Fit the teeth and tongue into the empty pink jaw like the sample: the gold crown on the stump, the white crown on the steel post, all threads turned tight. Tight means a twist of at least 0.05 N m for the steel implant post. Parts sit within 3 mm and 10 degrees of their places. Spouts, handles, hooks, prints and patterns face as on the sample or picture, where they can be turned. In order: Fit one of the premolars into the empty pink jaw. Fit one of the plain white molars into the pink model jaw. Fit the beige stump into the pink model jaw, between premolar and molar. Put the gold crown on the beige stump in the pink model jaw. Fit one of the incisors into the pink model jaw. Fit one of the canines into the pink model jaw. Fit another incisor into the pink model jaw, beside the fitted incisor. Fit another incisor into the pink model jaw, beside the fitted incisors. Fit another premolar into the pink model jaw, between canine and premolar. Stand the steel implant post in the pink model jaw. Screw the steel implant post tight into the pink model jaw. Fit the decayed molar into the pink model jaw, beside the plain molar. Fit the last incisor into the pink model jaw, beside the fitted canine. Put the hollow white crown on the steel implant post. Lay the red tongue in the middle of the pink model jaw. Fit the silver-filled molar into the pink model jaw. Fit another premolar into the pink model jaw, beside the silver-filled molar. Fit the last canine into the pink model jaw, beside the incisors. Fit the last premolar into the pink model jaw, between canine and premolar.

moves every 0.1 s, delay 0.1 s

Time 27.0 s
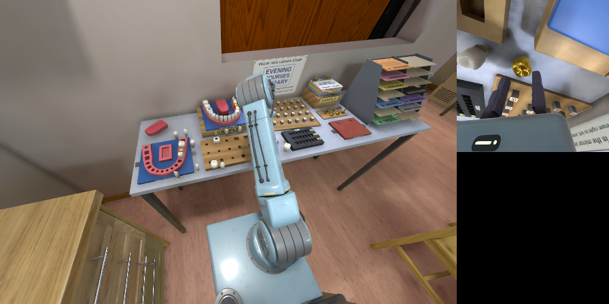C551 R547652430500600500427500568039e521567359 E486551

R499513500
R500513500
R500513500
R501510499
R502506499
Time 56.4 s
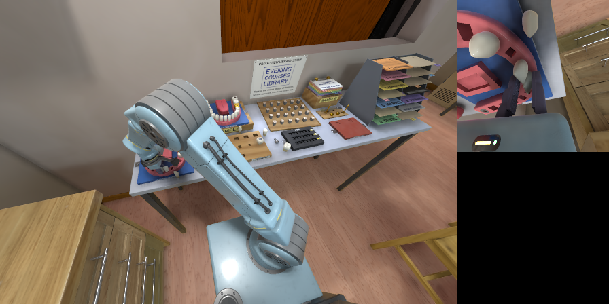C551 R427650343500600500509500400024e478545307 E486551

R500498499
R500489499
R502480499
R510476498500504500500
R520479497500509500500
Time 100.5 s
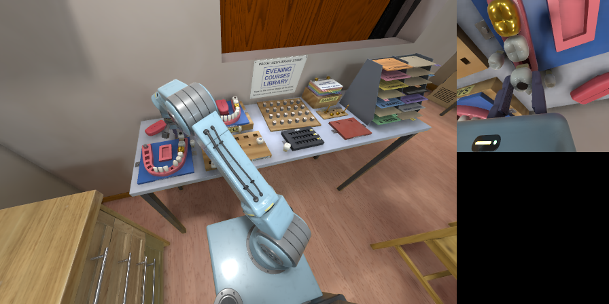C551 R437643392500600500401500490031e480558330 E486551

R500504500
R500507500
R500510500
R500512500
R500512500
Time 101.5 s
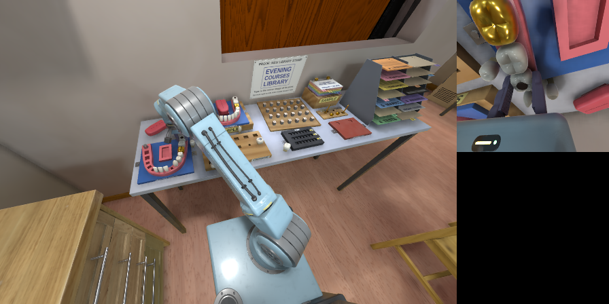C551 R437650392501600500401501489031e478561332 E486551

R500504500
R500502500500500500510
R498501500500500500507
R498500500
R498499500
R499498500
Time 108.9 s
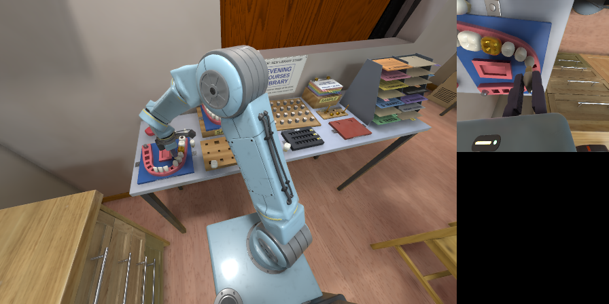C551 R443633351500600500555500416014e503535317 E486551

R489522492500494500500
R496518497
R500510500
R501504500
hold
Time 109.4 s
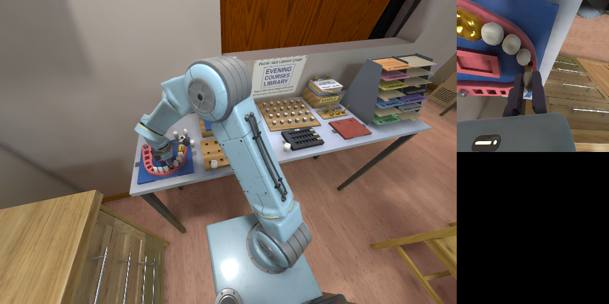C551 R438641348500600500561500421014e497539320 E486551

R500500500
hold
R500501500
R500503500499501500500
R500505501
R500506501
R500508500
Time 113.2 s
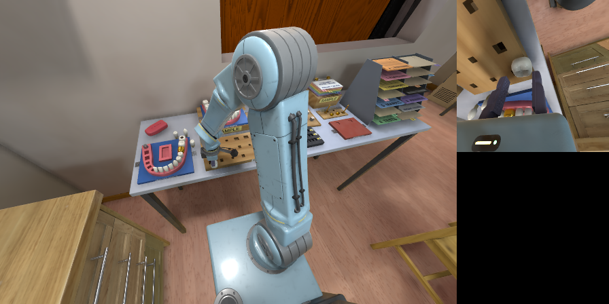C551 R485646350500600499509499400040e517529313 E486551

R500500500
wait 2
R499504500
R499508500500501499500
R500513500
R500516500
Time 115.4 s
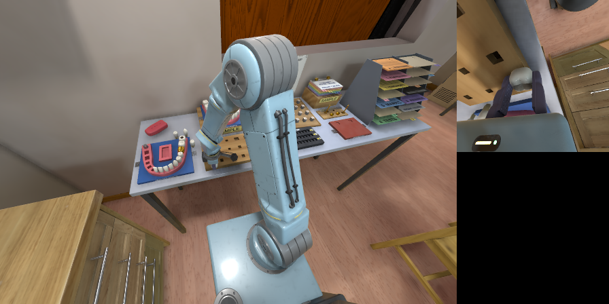C551 R485653351501600499508499400032e514532318 E486551

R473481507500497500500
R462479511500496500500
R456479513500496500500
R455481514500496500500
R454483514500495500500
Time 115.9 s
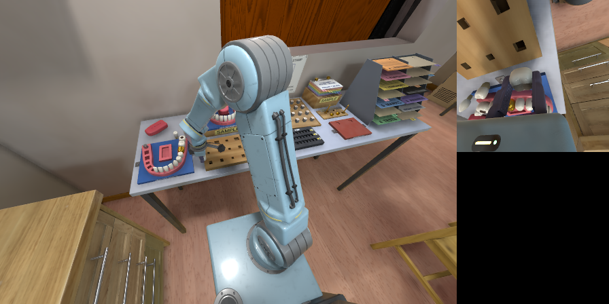C551 R469643355501600499513499401032e510532317 E486551

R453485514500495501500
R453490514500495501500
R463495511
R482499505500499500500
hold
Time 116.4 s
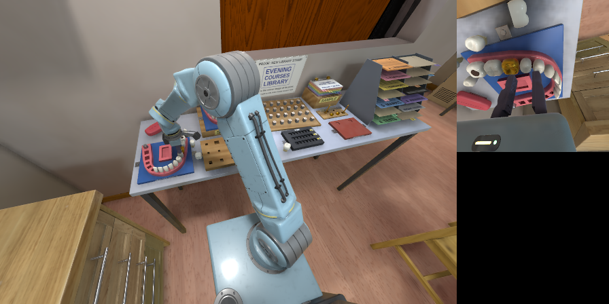C551 R446637362501600499521499402027e500539322 E486551

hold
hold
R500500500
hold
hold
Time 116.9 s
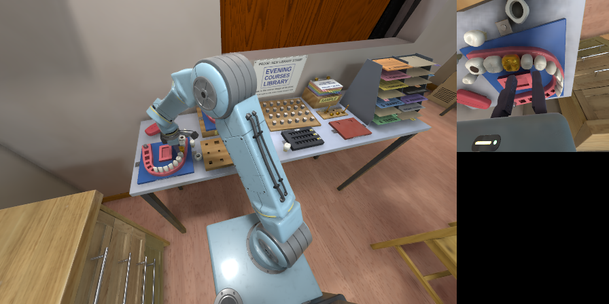C551 R445637363500600499522499402027e499540322 E486551

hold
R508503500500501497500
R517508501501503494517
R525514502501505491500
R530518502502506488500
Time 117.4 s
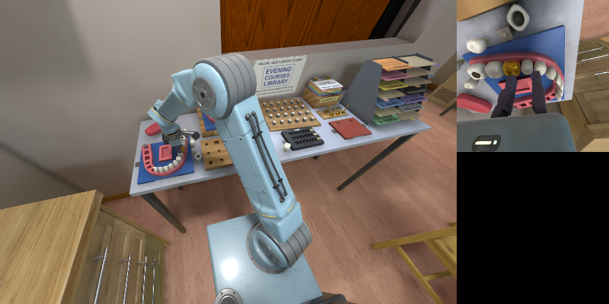C551 R448638363505600500520499402029e499540322 E486551

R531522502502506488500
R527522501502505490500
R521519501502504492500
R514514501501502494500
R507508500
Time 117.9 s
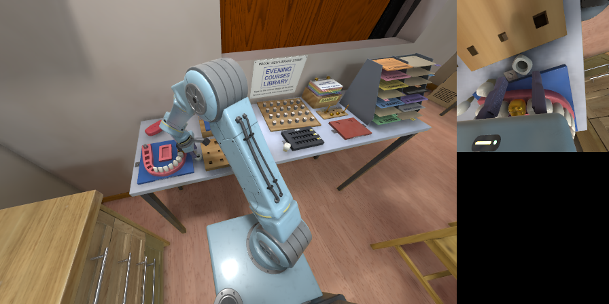C551 R463649364523597502510499400044e495542323 E486551

hold
R500500500
hold
R500500500500501500500
R499503500
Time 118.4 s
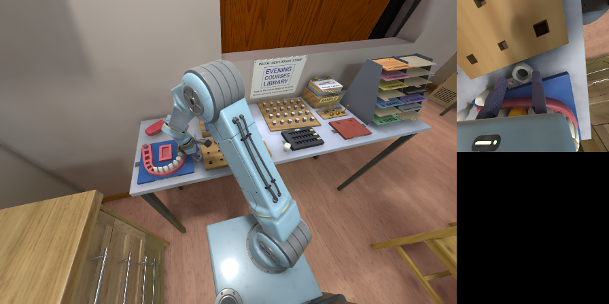C551 R464651364526597502509499400044e494543323 E486551

R499508500501501500500
R499514500
R500516500
R500512501
R500507502
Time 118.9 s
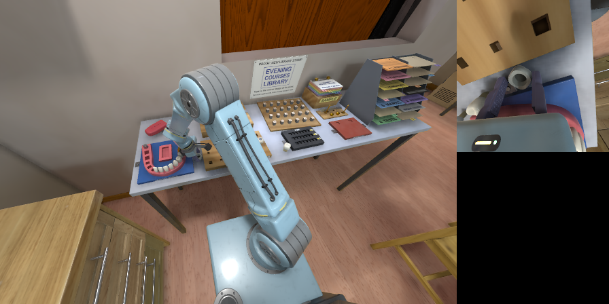C551 R464657364526597502508500400044e492546325 E486551

hold
hold
R500499500500500500488
hold
hold
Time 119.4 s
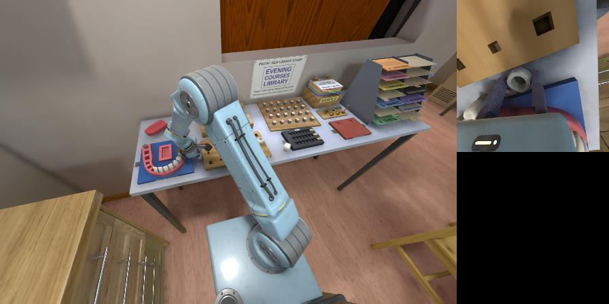C551 R464658364526597502508500400041e491547326 E486551

hold
hold
R500500500500500500493
R500500500500500500504
hold
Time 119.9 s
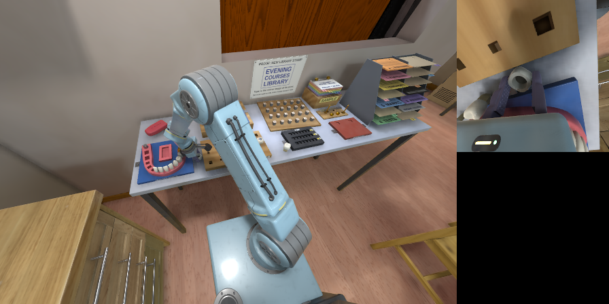C551 R464658364526597502508500400036e491547326 E486551

hold
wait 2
R499490500
R497479501500499500500
R488468502499494501500
R478463504499489501500
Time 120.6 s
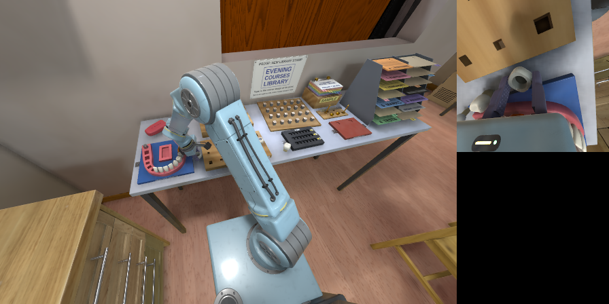C551 R463654364526597502508500400036e492545324 E486551

R468465507499484501500
R460471509499480501500
R452483510499476502500
R448493511500474502500
R447500513501474501500
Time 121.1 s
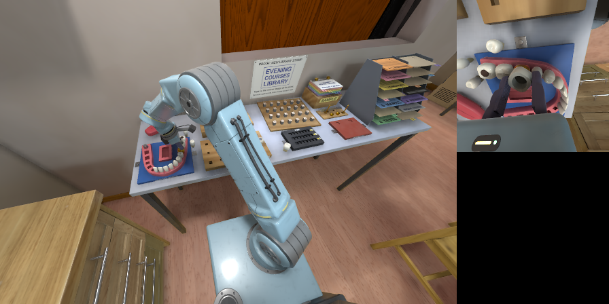C551 R445638368522597508539499408036e491545323 E486551

R446504513501474501500
R447507513501474500500
R447509513501474500500
R451510512501476499500
R457511512502479499500
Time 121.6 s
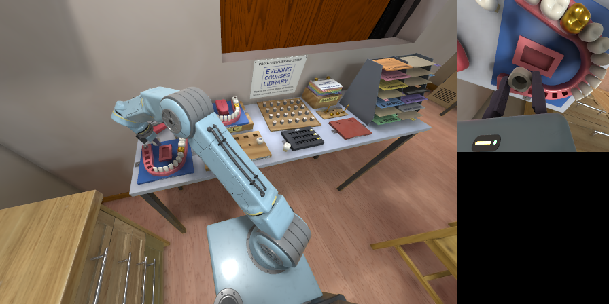C551 R417640375515597518578500437036e476560328 E486551

R466511509502483500500
R476510506501489500500
R488506504501494500500
hold
hold
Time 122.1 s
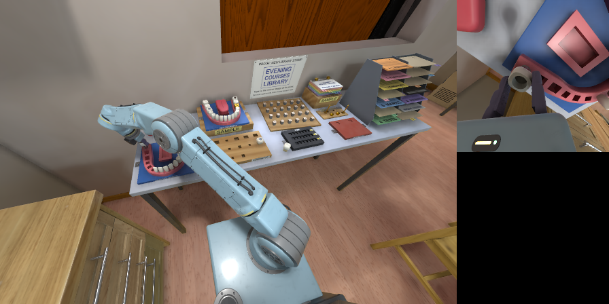C551 R401645379510597523592500460036e466575329 E486551

hold
R501501499501500501500
R502502499503499502500
R501503499
R500505499
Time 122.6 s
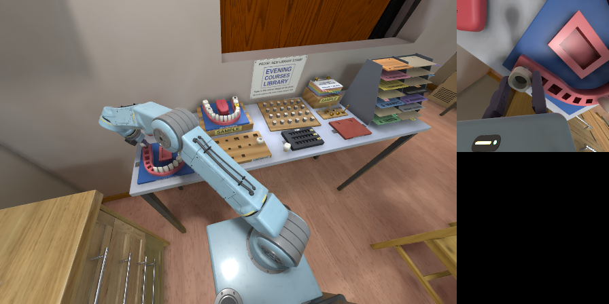C551 R401645379508596526592502461036e467573329 E486551

R500507500
R500508500
R500511500
R500515500
R500519500
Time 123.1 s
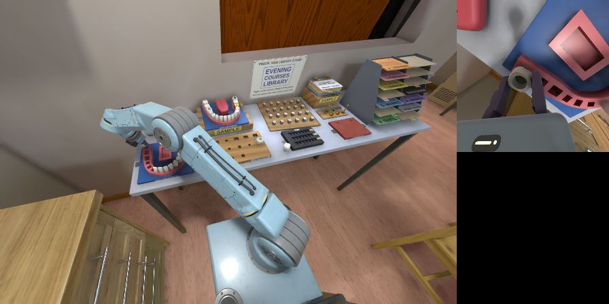C551 R401646379507596527592504461036e467573329 E486551

R500521500
R501520500
hold
R501517500
hold
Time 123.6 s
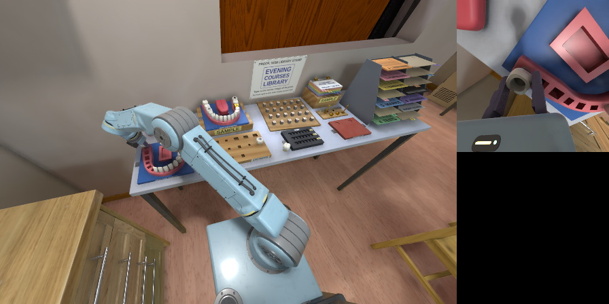C551 R400648379506596528592506462037e467573330 E486551

R501514500
R500508500499500498500
R500501499500500500500
R500500499
hold
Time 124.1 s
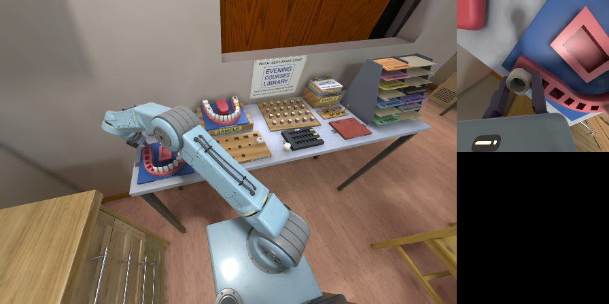C551 R401648379506596528592506462036e467572329 E486551

hold
R506493501500502500500
R515487500500504500500
R530484500499507500500
R543487500499510499500
R551489501500512499500
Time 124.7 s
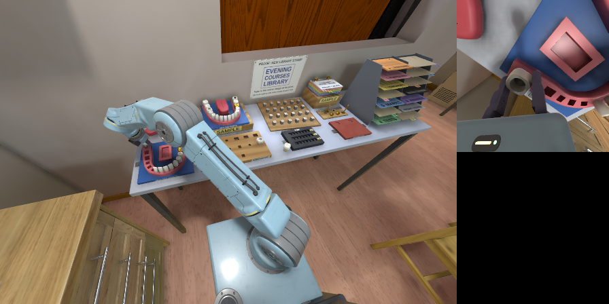C551 R407643379507596527590506456036e472566329 E486551

R552491500500512499500
R553493500500512499500
R553494500500512499500
R552497500500512499500
R553500501500513499500
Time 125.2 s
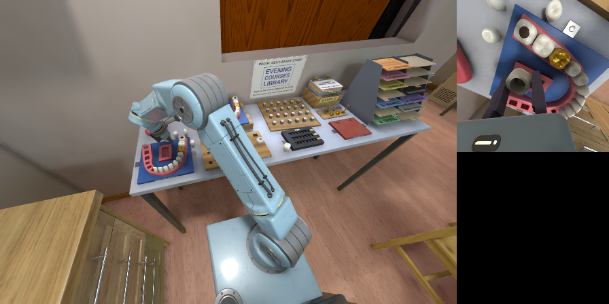C551 R435639379514596525578505438036e487549326 E486551

R552505501500512499500
R552510500501512498500
R550514500501512498500
R548517501501511499500
R546519501501511499500
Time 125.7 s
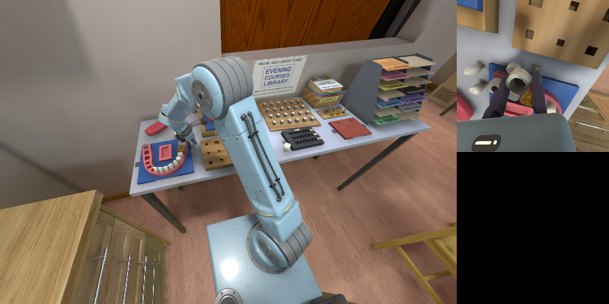C551 R463642379522595522562504422036e499541324 E486551

R541519501501510499500
R532516500501507499500
R524512501501505499500
R511506500
R504502500
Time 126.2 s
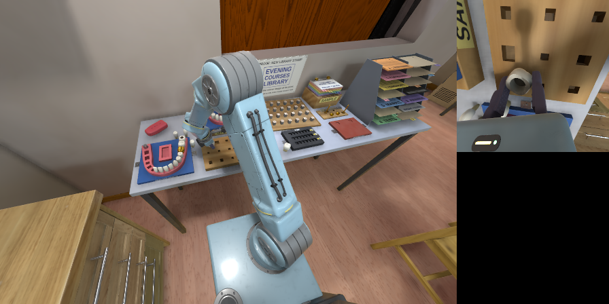C551 R483651379527594520549505413036e503540326 E486551

R500500500
hold
hold
R498501500501500499500
R498503500
R498505500
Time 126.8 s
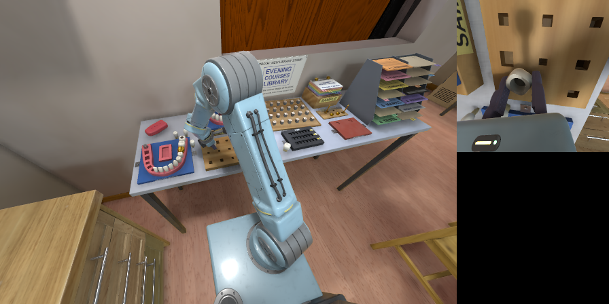C551 R484651379527594520548505413036e502541326 E486551

R500506500
R500505500
R500504500500500499500
hold
hold
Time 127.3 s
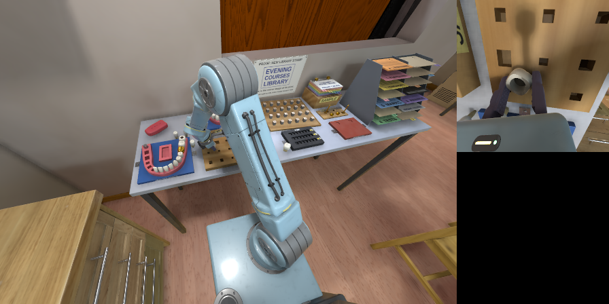C551 R483654379528594521548505413036e501542327 E486551

R501501499500500500510
R501501497500500500507
hold
R501499498
R501491499
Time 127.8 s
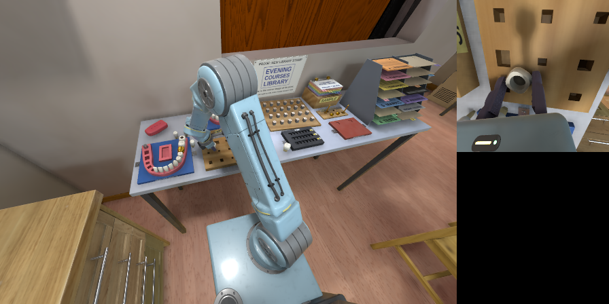C551 R483654379529593521549505413043e501542327 E486551

R501482500499502500500
R499479500498508497500
R497482499497516492500
R496489499497522488500
R496494499497526485500
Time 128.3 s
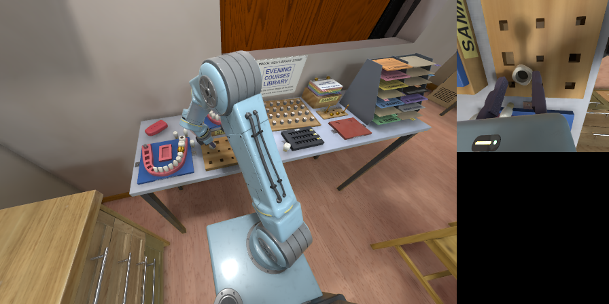C551 R483646378536592514537500407043e501541325 E486551

R496498499498527482500
R496499499499526481500
R496500500501523481500
R497502500502521481500
R497504500502516484500
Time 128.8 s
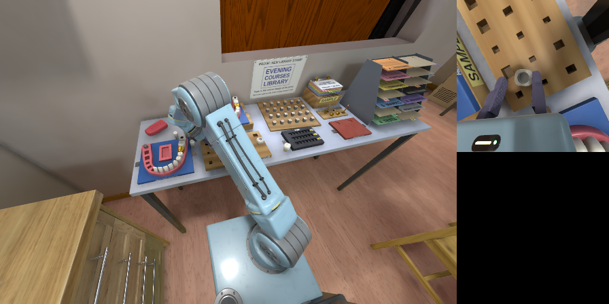C551 R481644378564576489490494401043e486554331 E486551

R499503500502510489500
R500502500501505494500
hold
R500500500500500499500
hold
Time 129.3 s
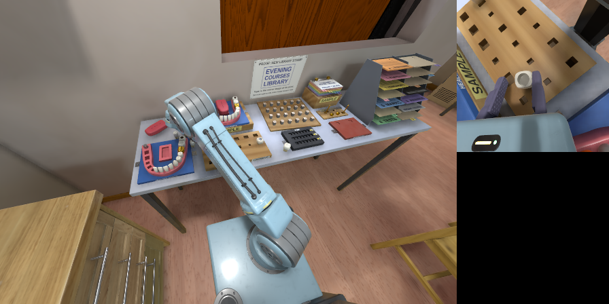C551 R480646378573565479473500404043e479563334 E486551

R500500500
hold
R501504500
R501508500
R500514500
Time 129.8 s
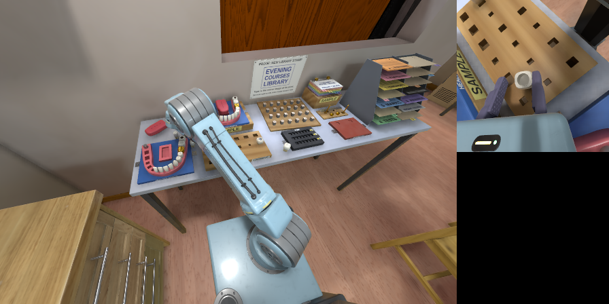C551 R481647378574564479473500404043e479563334 E486551

R500517500
R500513501
R500507502
R500502501
hold
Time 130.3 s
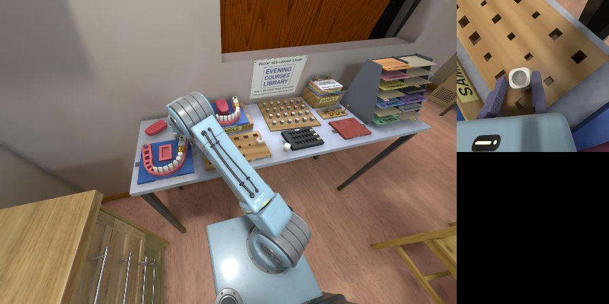C551 R481653379574564479473500404043e477567336 E486551

R500500500500500500485
hold
R500500500
hold
hold
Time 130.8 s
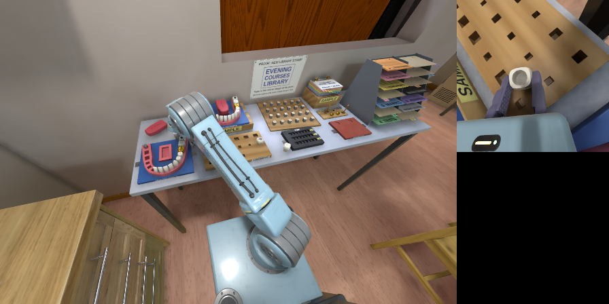C551 R481653379574564479473500404033e477567336 E486551

R500500500500500500494
hold
hold
R500495500499500505500
R500491500498499511500
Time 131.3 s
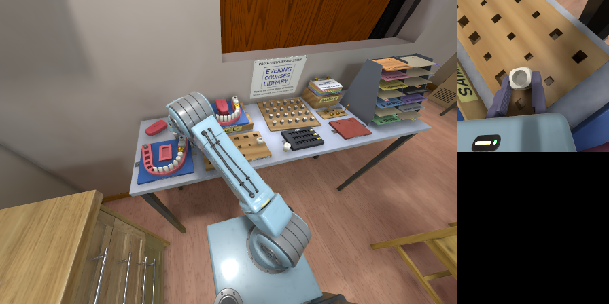C551 R481653379573564479473500404033e478567336 E486551

R501491500497497520500
R501494500496496527500
R501495500497495531500
R501497500498494533500
R500498500498493533500
